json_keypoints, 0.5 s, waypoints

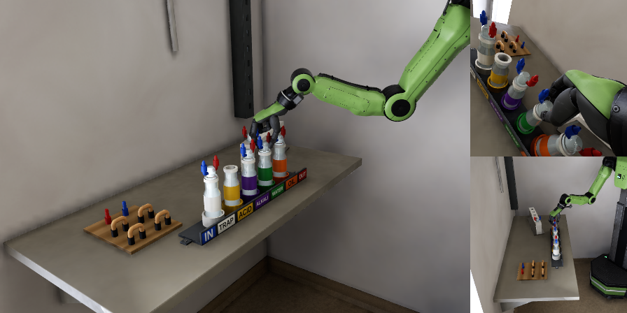R 631 -227 947, 4 0 -100, 98 -21 4, 18, tips 16 31 124, 23 64 125, 7 63 125, -10 43 56. Base. Camera 685 1010 1344, 3 -94 -33, -100 -2 -4
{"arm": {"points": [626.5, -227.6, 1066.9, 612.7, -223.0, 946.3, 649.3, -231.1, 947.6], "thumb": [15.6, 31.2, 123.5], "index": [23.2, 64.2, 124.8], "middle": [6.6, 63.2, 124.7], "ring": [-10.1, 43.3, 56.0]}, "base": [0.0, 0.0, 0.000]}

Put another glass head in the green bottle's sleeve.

{"arm": {"points": [626.5, -227.5, 1066.9, 617.9, -224.1, 946.6, 642.2, -229.4, 947.3], "thumb": [16.0, 30.6, 123.5], "index": [23.3, 64.3, 124.8], "ring": [-10.0, 43.4, 56.0]}, "base": [0.1, 0.0, 0.000]}
